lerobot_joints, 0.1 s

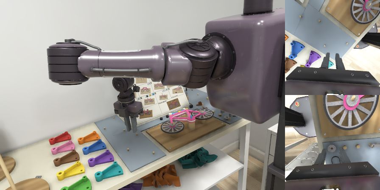R joints 98 57 -126 131 -65 -15 72, 311 -217 847, 0 0 -100, 100 -6 0, 42. L joints 113 65 -122 122 -76 2 81, 390 280 930, 0 0 -100, -89 -45 0, 19. Torso joints 738. Base. Camera -305 587 1376, 81 -44 -37, -52 -84 -13
{"right_j1.pos": 98.4, "right_j2.pos": 57.3, "right_j3.pos": -126.0, "right_j4.pos": 131.2, "right_j5.pos": -64.6, "right_j6.pos": -15.0, "right_j7.pos": 72.2, "right_grip.pos": 39, "left_j1.pos": 113.0, "left_j2.pos": 65.3, "left_j3.pos": -121.9, "left_j4.pos": 122.0, "left_j5.pos": -75.7, "left_j6.pos": 2.4, "left_j7.pos": 81.4, "left_grip.pos": 17, "t1.pos": 737.9, "forward.pos": 0.0, "left.pos": 0.0, "turn_left.pos": 0.0}

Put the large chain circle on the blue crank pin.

{"right_j1.pos": 98.4, "right_j2.pos": 57.0, "right_j3.pos": -125.8, "right_j4.pos": 131.1, "right_j5.pos": -64.6, "right_j6.pos": -14.9, "right_j7.pos": 72.5, "right_grip.pos": 39, "left_j1.pos": 113.0, "left_j2.pos": 65.2, "left_j3.pos": -121.9, "left_j4.pos": 122.0, "left_j5.pos": -75.7, "left_j6.pos": 2.4, "left_j7.pos": 81.4, "left_grip.pos": 17, "t1.pos": 737.9, "forward.pos": 0.0, "left.pos": 0.0, "turn_left.pos": 0.0}
